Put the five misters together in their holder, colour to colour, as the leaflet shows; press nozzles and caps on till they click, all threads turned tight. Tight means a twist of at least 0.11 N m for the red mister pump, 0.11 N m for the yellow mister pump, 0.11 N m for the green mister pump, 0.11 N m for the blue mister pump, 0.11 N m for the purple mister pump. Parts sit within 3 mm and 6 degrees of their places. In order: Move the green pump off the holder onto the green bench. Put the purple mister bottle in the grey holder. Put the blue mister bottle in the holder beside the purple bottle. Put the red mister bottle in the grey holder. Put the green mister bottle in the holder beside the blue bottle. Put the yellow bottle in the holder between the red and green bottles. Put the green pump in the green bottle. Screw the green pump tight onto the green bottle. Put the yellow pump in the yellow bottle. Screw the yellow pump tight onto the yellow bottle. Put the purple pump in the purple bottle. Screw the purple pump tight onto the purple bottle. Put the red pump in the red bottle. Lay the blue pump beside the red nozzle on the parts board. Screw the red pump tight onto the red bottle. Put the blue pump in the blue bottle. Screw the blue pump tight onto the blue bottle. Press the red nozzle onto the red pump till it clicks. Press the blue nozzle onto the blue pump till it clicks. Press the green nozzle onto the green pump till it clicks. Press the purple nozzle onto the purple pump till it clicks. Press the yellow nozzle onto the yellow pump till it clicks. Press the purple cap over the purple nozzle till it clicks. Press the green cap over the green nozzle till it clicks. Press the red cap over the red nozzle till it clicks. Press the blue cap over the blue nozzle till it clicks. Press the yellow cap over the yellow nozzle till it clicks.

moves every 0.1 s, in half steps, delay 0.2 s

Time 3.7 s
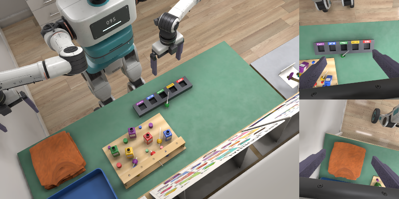C563 R362733346500600500579500561128e428677379 L513737414500600500579500561128e549681480

hold
B505500498
B517500492
B533500484
B545499478
B552499476
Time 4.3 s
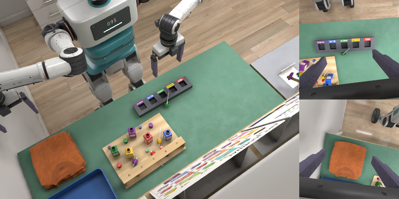C563 R362733343500600499581500559128e430677373 L515736407500600499581500559128e553681471

B552499476
R498500501 B545499479
B533499484
R499498504 B518500491
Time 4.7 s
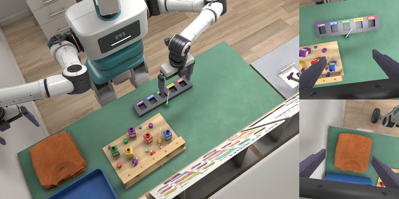C563 R366733328500600500585500553128e435677355 L523737382500600500585500553128e564681444

R499498504
hold
hold
hold
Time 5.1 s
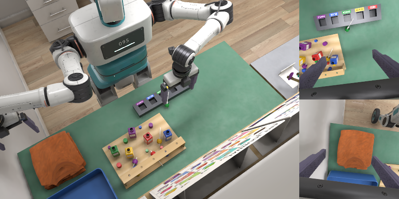C563 R366733326500600500586500552128e436678351 L524737377500600500586500552128e567681438

hold
hold
hold
hold
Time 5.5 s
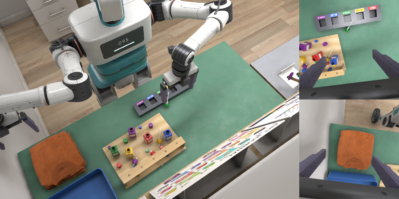C563 R366733326500600500586500552128e435678352 L524737377500600500586500552128e566681438

R495500505503500503500
R486500515507500504500
R477500527511500507500
R470498538516502510500
R464494549522502513500e495528485
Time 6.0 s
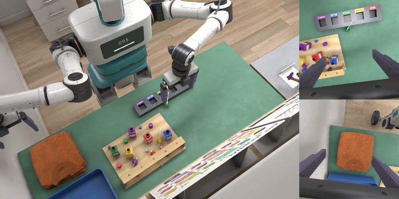C563 R364733329498600504586500552128e435679351 L524737377500600500586500552128e567681438

R457488560527502517500e492536482
R453482571533502518500e490538481
R450470581539504519500e486540480
R452456589542506522500e486544480
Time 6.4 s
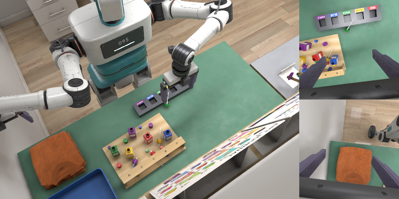C563 R355731341487597521586500550128e433685347 L524737377500600500586500552128e567681438

R457442595548508524500e482552479
R467426599552512523500e476558478
R481408600556516523500e474564480
R498390598560520526500e471568483
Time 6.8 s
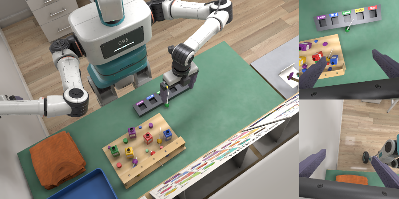C563 R345720361474581553589498546128e429696342 L524737377500600500586500552128e567681438

R520380589562528527500e463576483
R540388575555538527500e444586485
R549418563543544528500e437586489
R550456557528546531500e425586497
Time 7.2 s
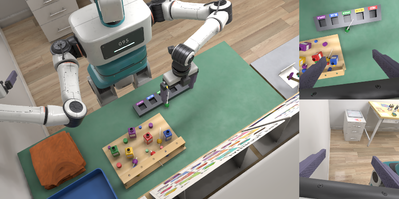C563 R347695381476545586596500527128e420712339 L524737377500600500586500552128e567680438

R547482552514546538500e409582503
R542492549504542546500e394574512
R541486543499534549500e384562520
R539474534499520539500e381542527
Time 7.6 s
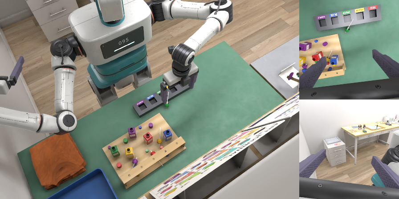C563 R358687394499526597597524495128e401730340 L524737377500600500586500552128e567681438

R535466527504508517500e385528535
R529462517510504494500e397516537
R526462510512502476500e409506538
R527466506511500470500e421500537
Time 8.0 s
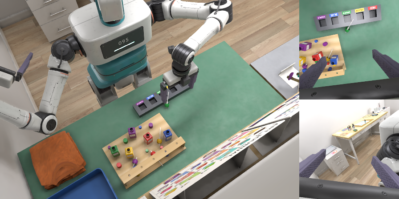C563 R366680401505525597588545484128e376737347 L524737377500600500586500552128e567681438

R530468505510500467500e428490536
R533468501508502465500e430482537
R535470498508504467500e436476536
R538472495507504469500e440470535
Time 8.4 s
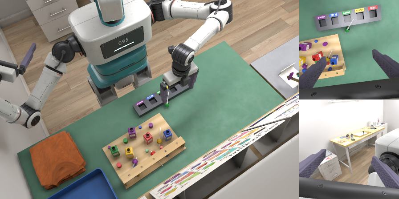C563 R372673402510515598596525487128e359735355 L524737377500600500586500552128e567681438

R543474492507504471500e445464534
R550480489504506472500e449460535
R555486486504508474500e455454533
R557492483505508479500e465452527
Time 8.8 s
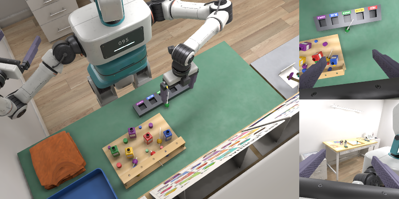C563 R381667400515507599599502485128e347727363 L524737377500600500586500552128e567681438

R560500479505508481500e469448526
R561506477502508484500e472444524
R556512478501508486500e484442517
R554516478499508485500
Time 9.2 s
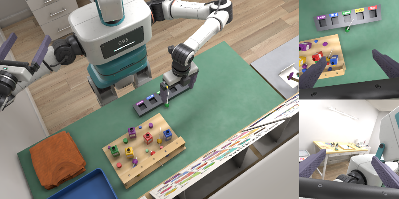C563 R394666396521501598597487480128e340715369 L524737377500600500586500552128e567681438

R550522479499506487500
R545524482498506489500
R541524483500506490500e504462501
R536526486500504492500e506464499
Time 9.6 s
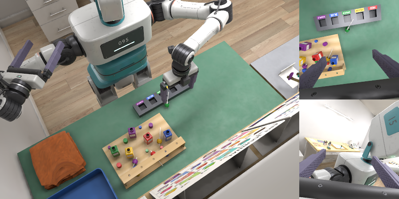C563 R406670392525498597594477475128e338701371 L524737377500600500586500552128e566681438

R532526487497502493500e506462499
R527524490497502493500e509464498
R523522491499502494500e509470498
R518520492499502494500e509474498
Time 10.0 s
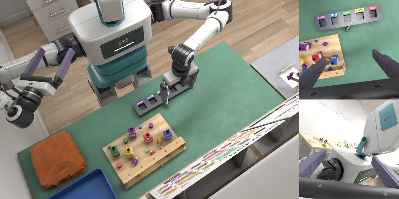C563 R414676389527497596592471473128e340693371 L524737377500600500586500552128e566680438

R516518493499502496500e508474500
R513516497499502498500e509480498
R511512498499500498500e507486497
R507508497499500498500e507488497
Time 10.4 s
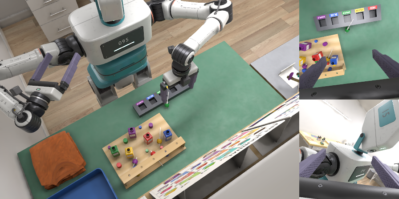C563 R418680387528496596590467472128e342687370 L524737377500600500586500552128e566681438

R503506497
hold
R500500500
hold
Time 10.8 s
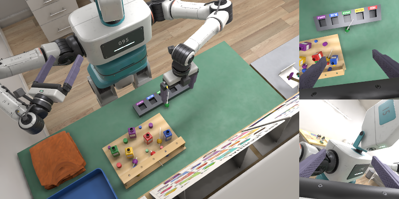C563 R419682386528496596590466473128e343686370 L524737377500600500586500552128e567681438

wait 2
R500504500
R498510501496502499500
R496516501494502499500
R493522503492502500500e492508506
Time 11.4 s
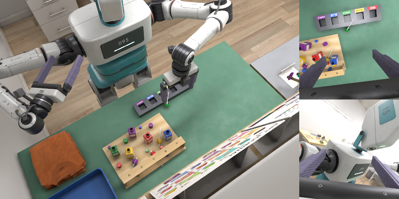C563 R419682387528496596590466472128e342687370 L524737377500600500586500552128e567681438

R491530502487502501500e490510508
R491540502486502499500e488520507
R492548500484502498500e486530507
R492552500482502500500e489536504
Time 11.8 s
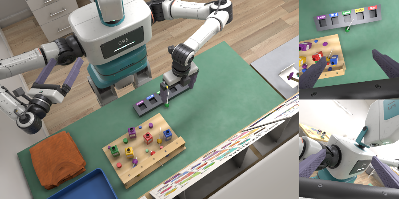C563 R418687387530503595589464473128e340689371 L524737377500600500586500552128e567680438

R494558499480502499500e489538504
R499564498478502499500e491540502
R501570496473500500500e494542499
R506574493471498499500e500546490
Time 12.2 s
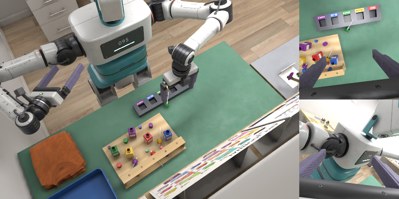C563 R416700387532517593588459477128e337699372 L524737377500600500586500552128e567681438

R511574490471496499500
R515576487469494499500e513546480 Le500502500
R523576483466494498500
R530578478460492497500e526534469
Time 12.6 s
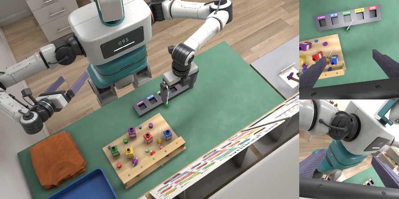C563 R418717385530535589588455488128e339710369 L524737377500600500586500552128e567681438

R535574475460490497500e531530466
R538566470459490499500e535526463
R541560466457488498500e542518461
R544552461455488498500e544510461
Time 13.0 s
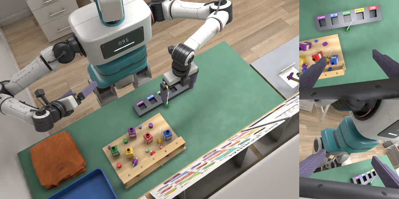C563 R424733380525559577587452509128e346718361 L524737377500600500586500552128e566681438

R547544458453488497500e546498461
R548536454453486497500e546490461
R548526452453486497500e543482465
R549516450453488497500e545480467
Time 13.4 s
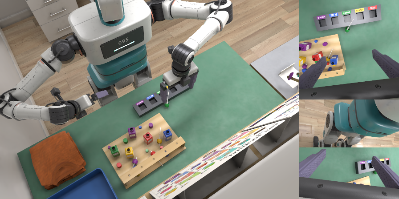C563 R435744371519582554585459533128e357718352 L524737377500600500586500552128e567681438

R547508449453488497500e544472471
R544502451455488498500e543468475
R542494454458490496500e538468480
R537490457462490497500e531470483
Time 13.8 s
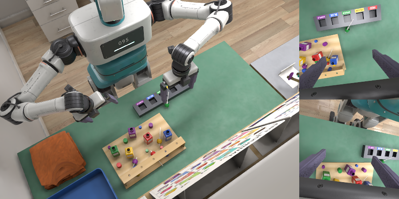C563 R445748360515596524580474554128e367712345 L524737377500600500586500552128e567680438

R532486460466490498500e529466488
R529484466469492499500e523466491
R525484473474494498500e518472494
R520486478480494497500e513480497
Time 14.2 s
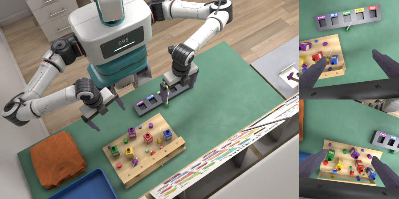C563 R453745351515599497575490566128e374705342 L524737377500600500586500552128e567681438

R514490483484496498500e513488497
R509492490490498500500e509490498
R505496497
hold
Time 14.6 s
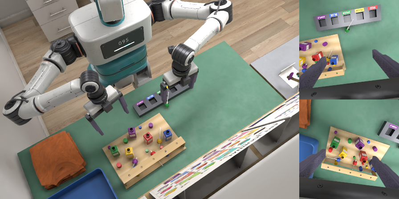C563 R457742346517597483572500569128e377701341 L524737377500600500586500552128e567681438

hold
hold
R505508503502508500460 L498506508502478499460
R515524508508518502460 L494518515507454497460
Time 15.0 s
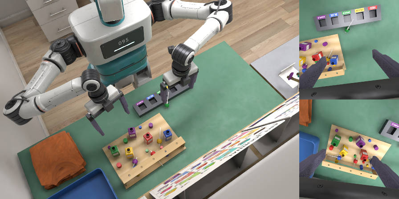C563 R457742346517597483572500570128e377701341 L524737377500600500586500552128e567681438

R532558512517536506460 L492538525509426496460
R548588515522554509500 L490556535512404493500e497496497
R556600517522560511460 L487562536512394491500e495496495
R549596518520558513460 L485560536513392487460e492496490
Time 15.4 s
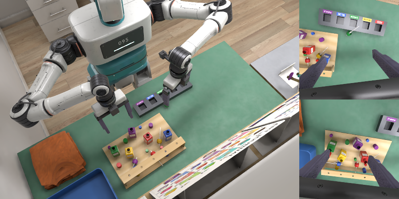C563 R464754348508599491588497547088e387705338 L522745382502600507547492588113e566680437

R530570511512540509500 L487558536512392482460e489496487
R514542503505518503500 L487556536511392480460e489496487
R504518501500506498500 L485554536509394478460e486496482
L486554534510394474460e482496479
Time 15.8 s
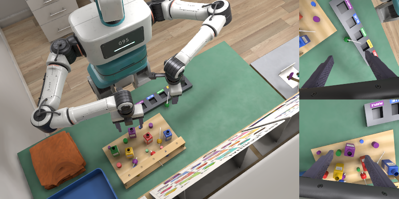C563 R471770351499600500598501518064e398712337 L519758391504598520464483592088e564679435

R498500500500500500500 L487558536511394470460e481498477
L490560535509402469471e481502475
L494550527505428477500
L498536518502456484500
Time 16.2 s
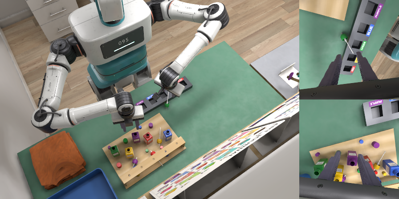C563 R471771351500600500598500517048e398712337 L517769398505595530411491545031e560679431

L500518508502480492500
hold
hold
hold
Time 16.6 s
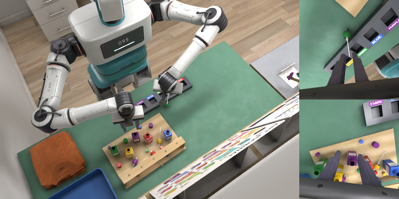C563 R471771351500600500598500517048e398712337 L516776401506594534401500517019e558680427

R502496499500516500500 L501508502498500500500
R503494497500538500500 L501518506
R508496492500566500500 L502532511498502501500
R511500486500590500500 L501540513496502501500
